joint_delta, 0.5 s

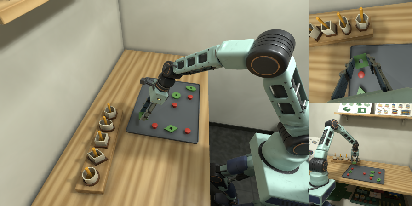R joints -4 32 -30 102 -127 -39 -73, 617 -124 920, 43 12 -90, 25 -97 -1, 45. Torso joints 302. Base. Camera 454 461 1606, 13 -69 -71, -98 -20 1

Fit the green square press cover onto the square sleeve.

R347542432369417462771491 B500500500
